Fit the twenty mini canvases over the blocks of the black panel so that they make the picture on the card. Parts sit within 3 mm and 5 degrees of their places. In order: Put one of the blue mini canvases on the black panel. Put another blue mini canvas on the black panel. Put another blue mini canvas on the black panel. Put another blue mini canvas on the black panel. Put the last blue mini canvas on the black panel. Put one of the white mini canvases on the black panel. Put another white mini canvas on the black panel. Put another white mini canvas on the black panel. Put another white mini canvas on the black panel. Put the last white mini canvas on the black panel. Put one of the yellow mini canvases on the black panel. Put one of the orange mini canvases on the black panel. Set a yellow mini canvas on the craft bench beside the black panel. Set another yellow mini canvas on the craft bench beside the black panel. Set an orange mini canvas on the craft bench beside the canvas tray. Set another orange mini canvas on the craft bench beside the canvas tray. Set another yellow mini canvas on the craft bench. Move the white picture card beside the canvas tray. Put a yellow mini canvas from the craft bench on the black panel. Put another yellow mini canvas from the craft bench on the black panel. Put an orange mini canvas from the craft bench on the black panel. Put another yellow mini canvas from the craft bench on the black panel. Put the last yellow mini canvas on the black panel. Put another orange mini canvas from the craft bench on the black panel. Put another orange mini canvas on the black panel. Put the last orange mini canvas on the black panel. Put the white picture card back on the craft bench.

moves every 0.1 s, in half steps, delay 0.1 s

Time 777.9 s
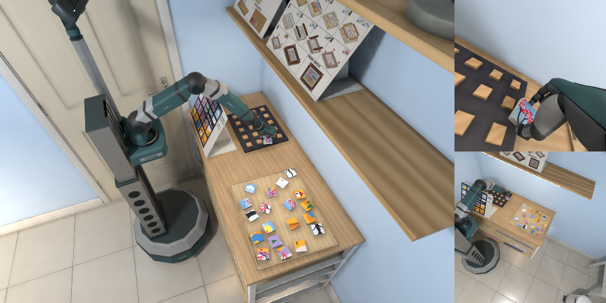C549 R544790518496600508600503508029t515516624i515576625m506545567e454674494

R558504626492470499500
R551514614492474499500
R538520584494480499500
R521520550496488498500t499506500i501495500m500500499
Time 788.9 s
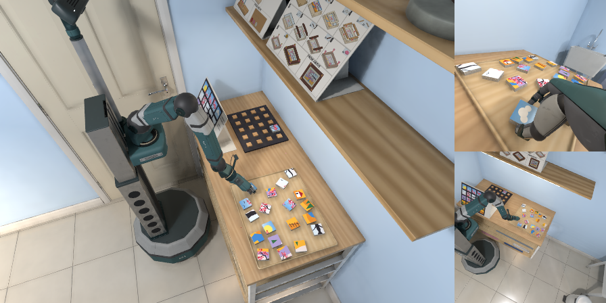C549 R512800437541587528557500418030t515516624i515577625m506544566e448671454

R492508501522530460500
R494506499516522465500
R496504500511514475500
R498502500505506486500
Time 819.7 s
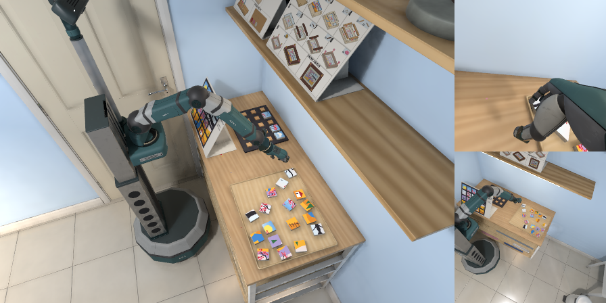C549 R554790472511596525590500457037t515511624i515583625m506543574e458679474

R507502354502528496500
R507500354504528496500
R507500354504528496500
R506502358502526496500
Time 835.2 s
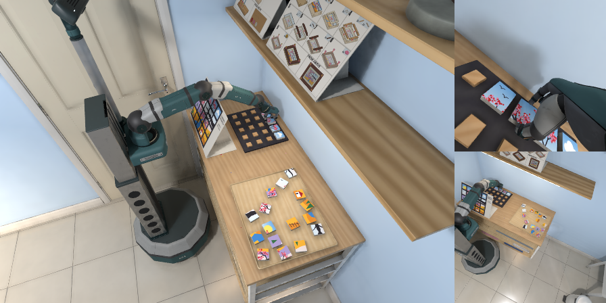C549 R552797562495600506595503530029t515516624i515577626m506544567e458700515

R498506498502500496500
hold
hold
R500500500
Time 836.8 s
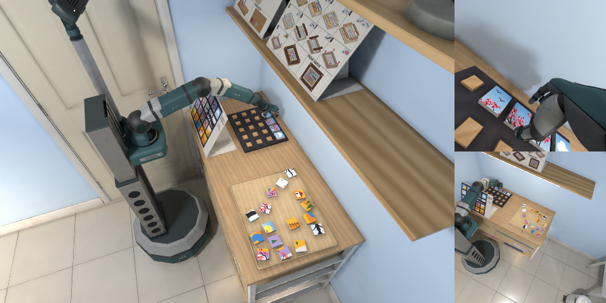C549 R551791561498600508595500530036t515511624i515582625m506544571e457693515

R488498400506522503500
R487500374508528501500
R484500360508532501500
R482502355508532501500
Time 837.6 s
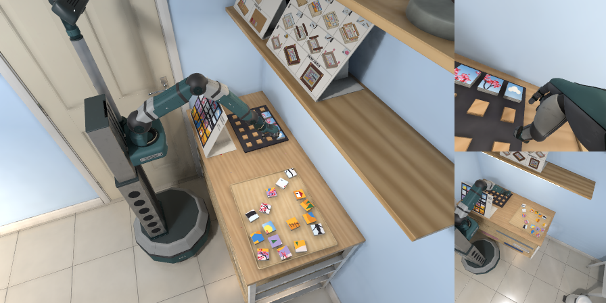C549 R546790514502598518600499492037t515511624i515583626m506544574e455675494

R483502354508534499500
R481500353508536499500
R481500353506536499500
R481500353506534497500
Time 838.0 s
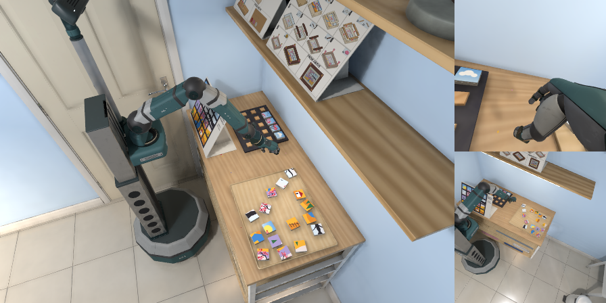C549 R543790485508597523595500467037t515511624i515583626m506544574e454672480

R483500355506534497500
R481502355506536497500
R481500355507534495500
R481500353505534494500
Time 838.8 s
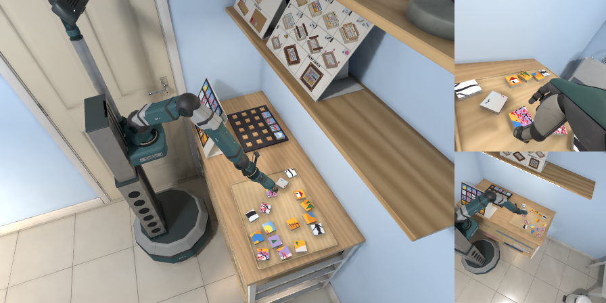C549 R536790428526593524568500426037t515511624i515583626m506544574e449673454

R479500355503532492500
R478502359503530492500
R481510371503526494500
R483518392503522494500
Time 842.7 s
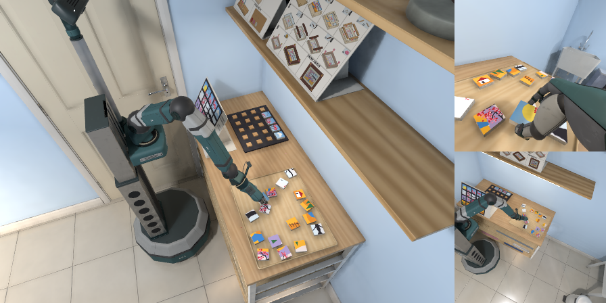C549 R525790419538590524555499416029t515516624i515577626m506544567e445670450

R485502645500476500500
R485500645502474500500
R485502643502474500500
R486506637502474500500
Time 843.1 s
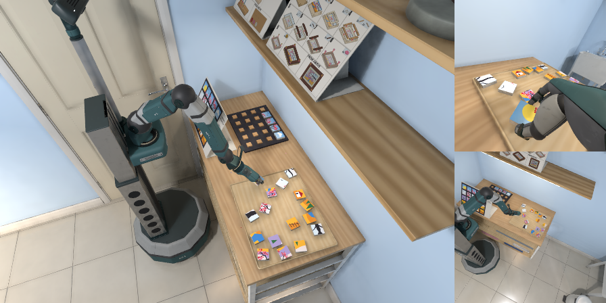C549 R521790448533590530568499427029t515516624i515577626m506544567e446665462

R488526615502478500500
R493544586502484500500
R495554550509498495500
R496552522515512487500
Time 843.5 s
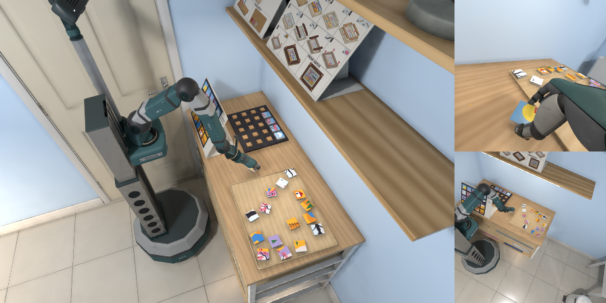C549 R518795470528590534578500437029t515516624i515577626m506544567e450666472

R493536505527526475500
R494518499534532465500
R492508497531528467500
R494506497523520474500
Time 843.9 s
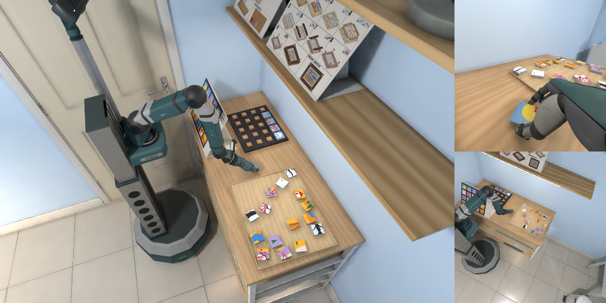C549 R518802473547577543568499426029t515516624i515577626m506544567e456676472

R498504498514510483500
hold
hold
hold
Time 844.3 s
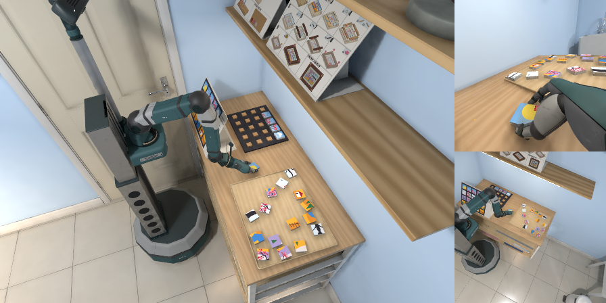C549 R518802473560566546561500421029t515516624i515577626m506544567e459682472

Rt500503500i500497500
Rt499500500i500499500
Rt500498500i500502500
Rt500496500i500504500
Rt500495500i500505500
Rt500497500m500500501
Rm500500504
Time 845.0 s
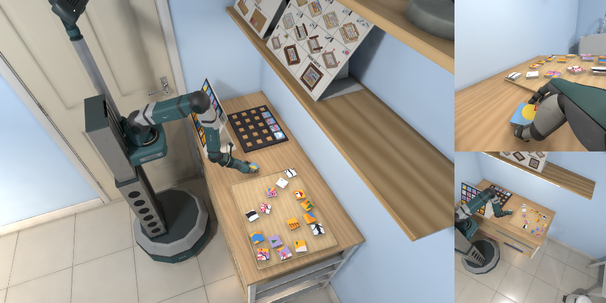C549 R518802473560566546561500421036t515512625i515582626m506544567e459682472

Rm500500505
R500494500m500500505
R500482500
R500472500498500502500m500500502
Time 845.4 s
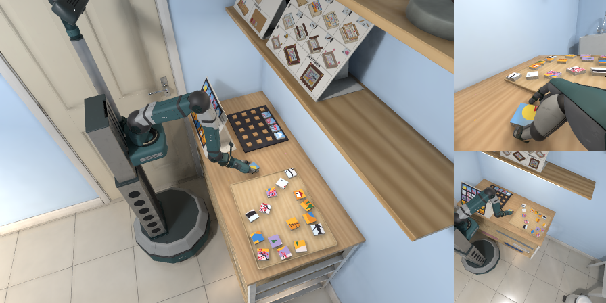C549 R518801473560566546561500421037t515511624i515583626m506543573e459682472

R500468500495498506500
R502476500491492513500
R506484503479484524500
R508492503471474531500
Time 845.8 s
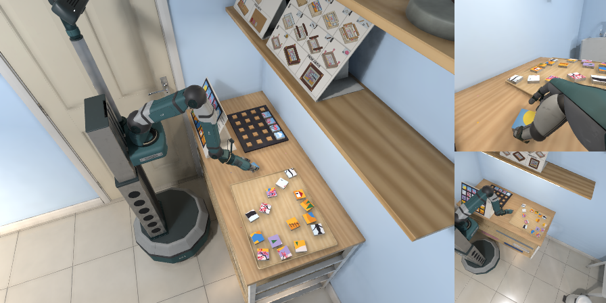C549 R518796473554571544564500423037t515511624i515583626m506543574e455675472

R508492503464464535500
R508494505458456536500
R510494505454448534500
R507496507453440529500
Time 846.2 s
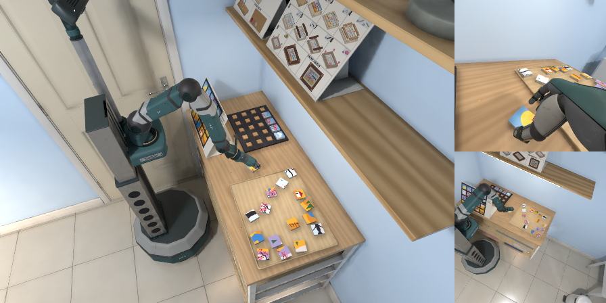C549 R518796473524592533582499443037t515511624i515583626m506543574e450667473

R507496509449434523500
R505496511448428515500
R503498510445424508500
R499500510445424503500
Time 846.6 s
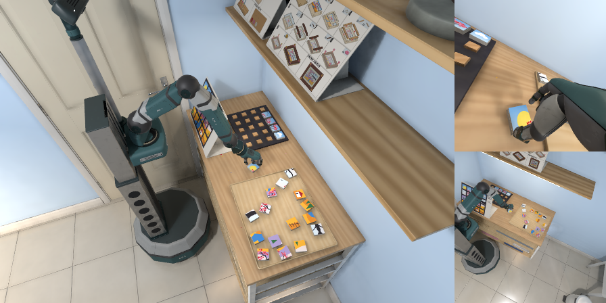C549 R518795474501600502599499488037t515511624i515583626m506543574e449665476

R497502510446426495500
R495502512447432487500
R493504509448438481500
R491504507454448479500
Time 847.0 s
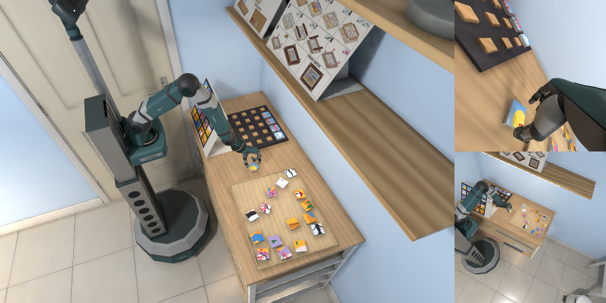C549 R518795474514593467592499538037t515511624i515583626m506543574e449665478

R493504505464462480500
R496508504475476485500
R498516500487488491500
R498524500
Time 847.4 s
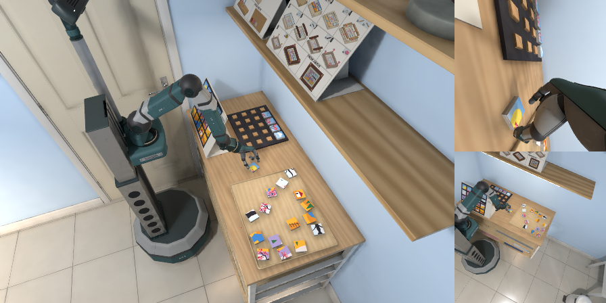C549 R518796475535581453580500560037t515511624i515583626m506543574e451667480

R498530500
R500526500
R500516500
R500504500500500500500
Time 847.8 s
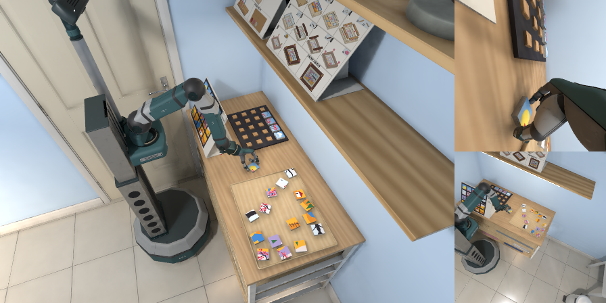C549 R518802474536580452580500560037t515511624i515583626m506543574e454672480

R500500500
hold
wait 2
Rt500505500i500491500
hold
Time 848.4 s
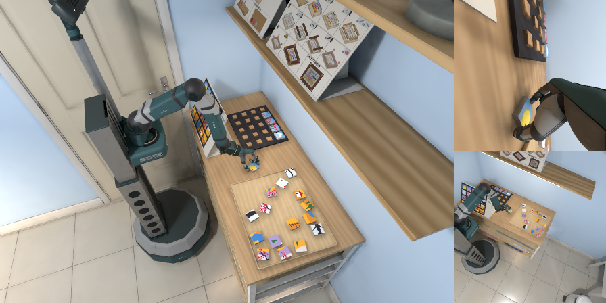C549 R518802474536580452580500560037t515511624i515583626m506543574e454672480

Ri500495500
Rt500499500i500498500
Rt501504500i501495499m500500499
Rt501505500i501493499m500500497
R500500502502502502500
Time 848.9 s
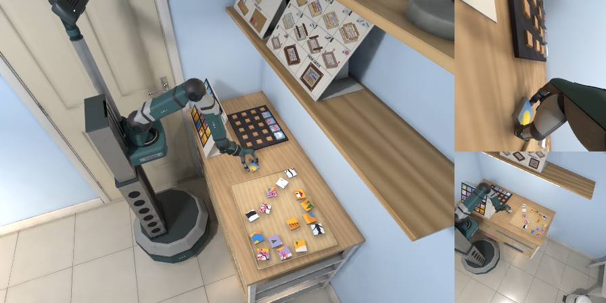C549 R518802474536580452580500560031t515513625i515575626m506543574e454672480

R502498502507506507500t500506499m500500497
R506498505519516512500m500500497
R509496509530528517500t500506499m500500497
R509494511538538520500m500500497
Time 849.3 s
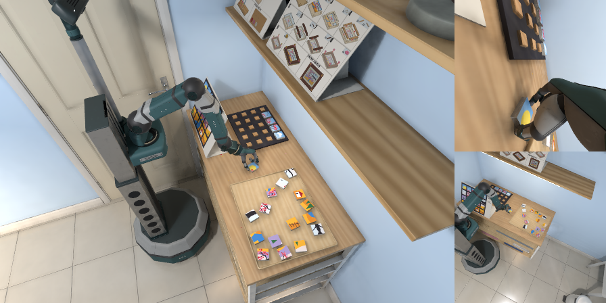C549 R518802475528586457584500554030t515514624i515575625m507544570e454671480

R509496511544546521500
R509496511547554517500
R509496509549560513500
R507498509550564507500
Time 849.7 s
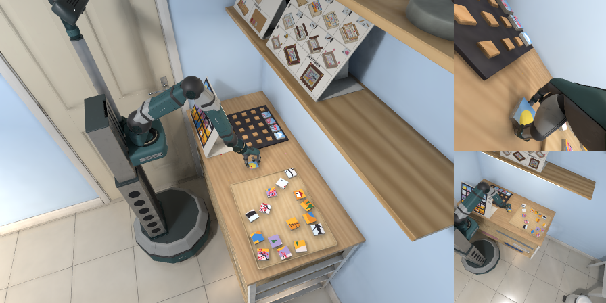C549 R519801478505598481598500522030t515514624i515575625m507544567e452669480

R505500509550566501500
R501502508549564495500
R499502508547560489500
R497504508539550488500
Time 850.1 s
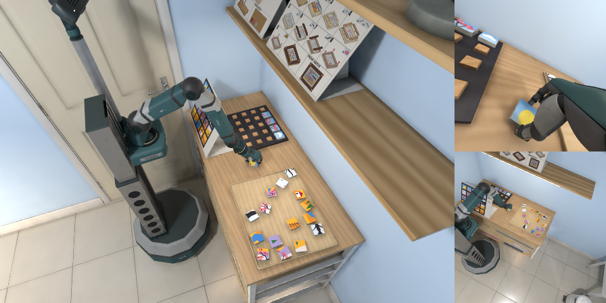C549 R520801481504599515597500476030t515514624i515575625m507544567e453670479

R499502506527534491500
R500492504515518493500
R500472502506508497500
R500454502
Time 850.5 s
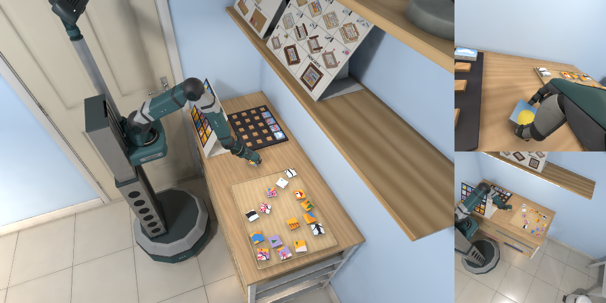C549 R520800483515594530590500456030t515514624i515575625m507544567e453670479

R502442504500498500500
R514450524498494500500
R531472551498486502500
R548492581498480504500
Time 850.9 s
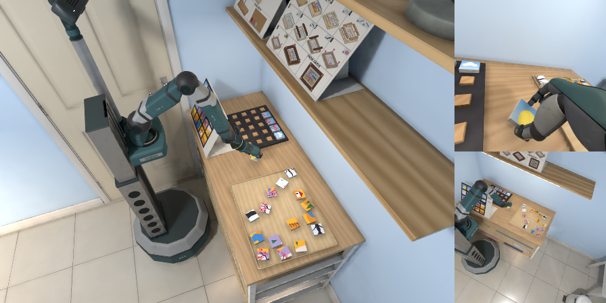C549 R522790486514594530591500458030t515514624i515575625m507544567e448663480

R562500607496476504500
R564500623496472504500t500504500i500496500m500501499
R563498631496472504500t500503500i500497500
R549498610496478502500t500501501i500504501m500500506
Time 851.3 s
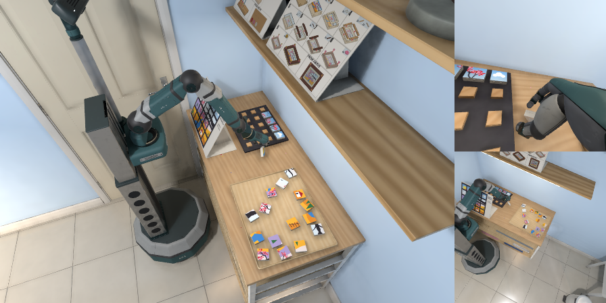C549 R534790508506596529597502474022t515520624i516569625m507544567e451667489

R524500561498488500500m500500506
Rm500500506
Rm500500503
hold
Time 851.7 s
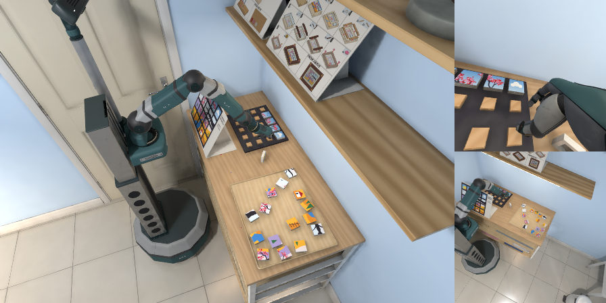C549 R538790519503596528598502482023t515520625i516573626m507544573e453672495

Rt500499500
Rt500491500i500509500
R500498498500500498500
R500498500498498498500
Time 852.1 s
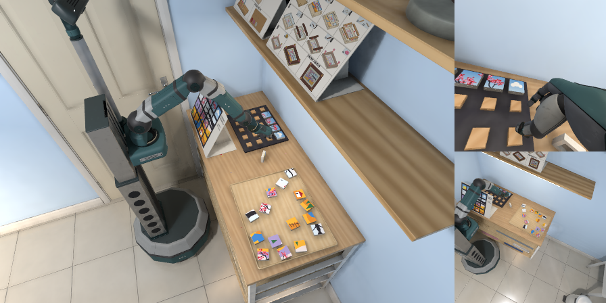C549 R538790519504596528598502482029t515516625i516578626m507544574e453672495

R500496500498498498500
hold
R500498500500500498500
hold
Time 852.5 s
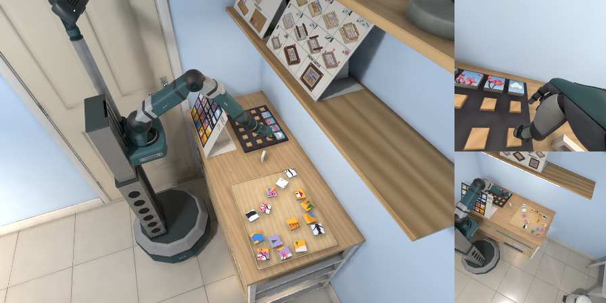C549 R538789519505596528599500483036t515512625i516582626m507544574e452671495

hold
R496484496
R491464487500502500500
R476430459502508500500
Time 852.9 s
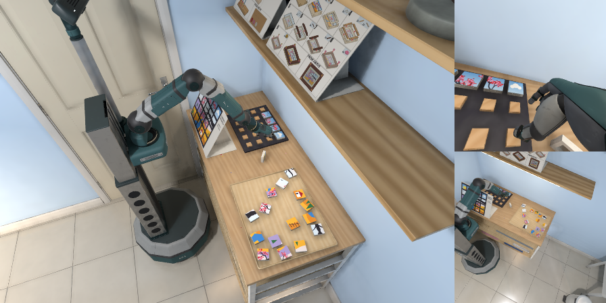C549 R538787518505596528598500483036t515512625i516582626m507544574e452670495

R461406432504516500500
R443408404504522500500
R431428386504526500500
R426460378504528498500
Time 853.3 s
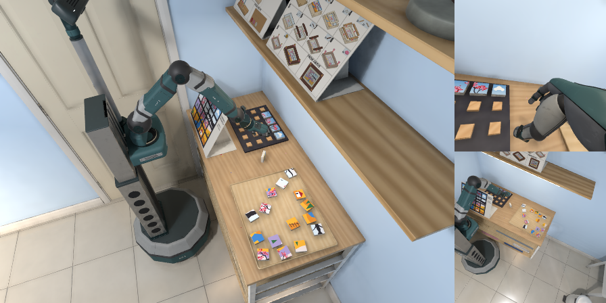C549 R529770503509595529596500471036t515511625i516582626m507544574e441656489

R428486378504530498500
R439500391504526500500
R451502413502522500500
R467502444500514500500
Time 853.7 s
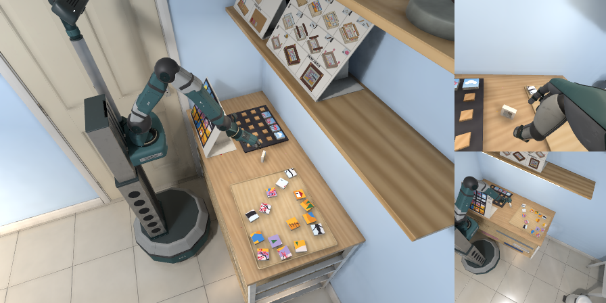C549 R516767481516594530588500453036t515512625i516582626m507544574e431647480

R485500470
R497500488500502502500
hold
hold
